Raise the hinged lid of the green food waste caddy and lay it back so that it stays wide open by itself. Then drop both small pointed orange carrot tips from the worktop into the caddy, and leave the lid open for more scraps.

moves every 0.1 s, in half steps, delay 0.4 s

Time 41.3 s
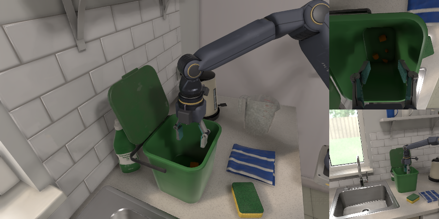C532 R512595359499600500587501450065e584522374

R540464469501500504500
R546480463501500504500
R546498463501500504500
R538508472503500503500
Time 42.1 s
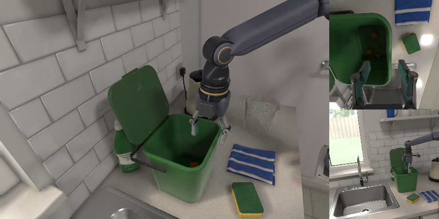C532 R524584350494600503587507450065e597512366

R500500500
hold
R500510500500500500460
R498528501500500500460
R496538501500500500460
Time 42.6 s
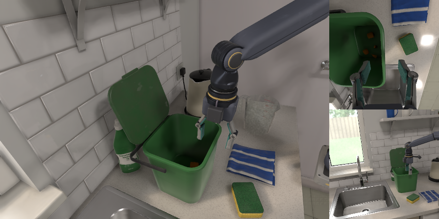C532 R527586348494600504587507450065e600510364

R497540503
R498534501
R498522501499500503460
R500510500501500502460
R500502500500500500460
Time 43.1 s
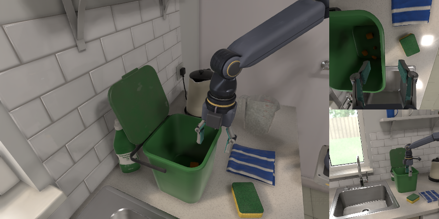C532 R526590348494600504587507450065e598511365

R500500500500500500467
hold
hold
hold
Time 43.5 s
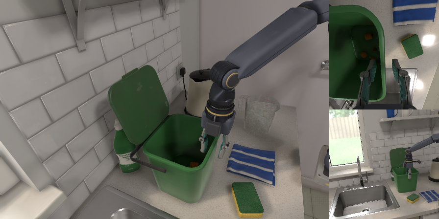C532 R526596348494600504586508450033e596512366

R503500503
R506498510
R512494519501500502500
R515490528501502504500
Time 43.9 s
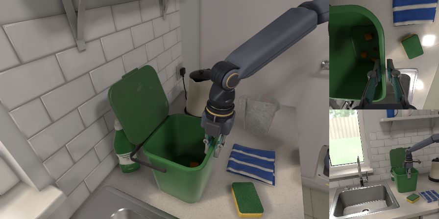C532 R526596348493600504586508450009e596512366

R517488538505504507500
R520490546506504509500
R520492552505504507500e533490498
R516496558503506503500e523496508
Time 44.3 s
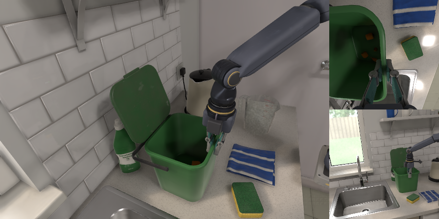C532 R528596350493600504587508451008e599512366

R508498559503506501500e511502513
R497498559503506501500e501506519
R484498558e489512528
R475500551500504500500e477520535
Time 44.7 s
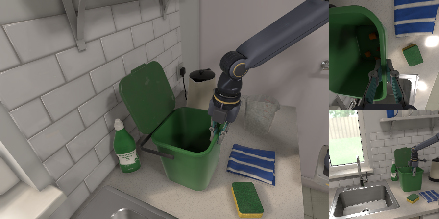C532 R532594360490599506585512449009e606509365

R471504541499504498500e469524536
R471510531499502496500e465526531
R476510520499500496500e469522525
R482506514499500498500e478516515
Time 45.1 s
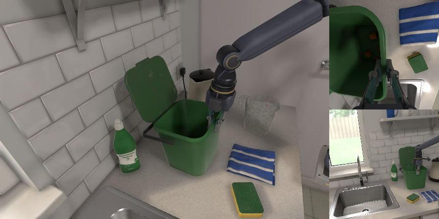C532 R531594373490599507583512445009e607511370

R488502509e488508507
Re493504503
R500500500497500499500
hold
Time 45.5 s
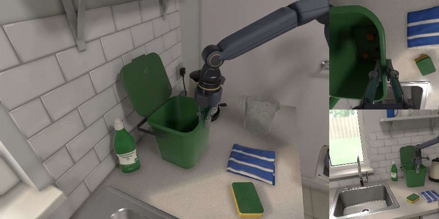C532 R525596380493600505582509444008e600516378

hold
R501502497497500499534
hold
hold
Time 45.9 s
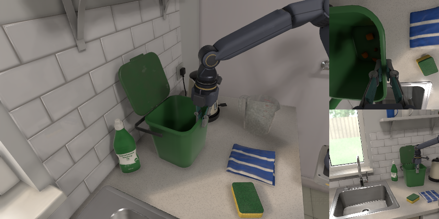C532 R524596382493600505582508444008e599517379

hold
hold
hold
hold
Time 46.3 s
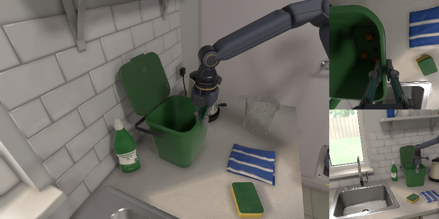C532 R524596381494600505582508444012e599517379

hold
R500494500
R500484500
R504468499
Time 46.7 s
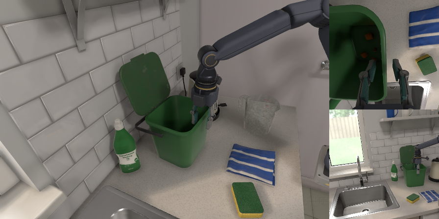C532 R524596381494600504582507444042e599518379

R507450495
R513436490
R522428485
R532428479
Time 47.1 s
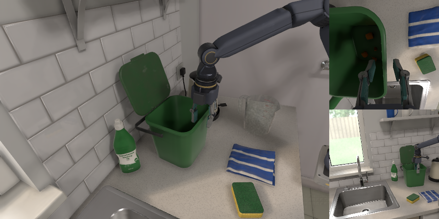C532 R524594381494600504582507444042e599517379

R539432474
R544444470
R545458472
R538472476
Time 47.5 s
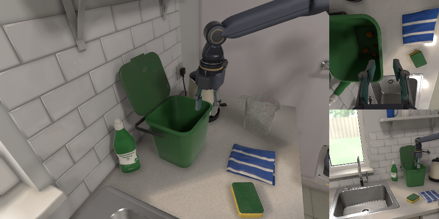C532 R527581379494600504582507444042e604513373

R525482482
R515492490
R507498495
R502500499
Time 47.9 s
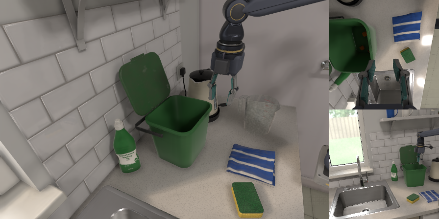C532 R537568373494600504582508444042e614506360

hold
hold
hold
hold
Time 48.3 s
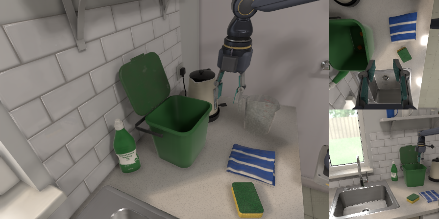C532 R540566370494600504582507444042e616504352

hold
hold
hold
hold
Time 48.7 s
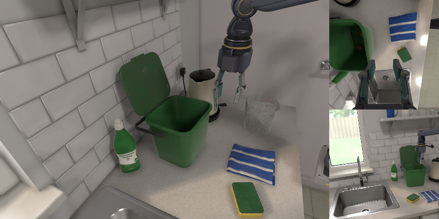C532 R540566371494600504582507444042e616504353

hold
hold
hold
hold
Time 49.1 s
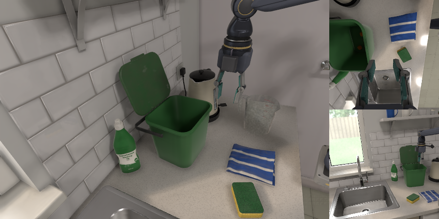C532 R540566371494600504582507444042e616504353

done
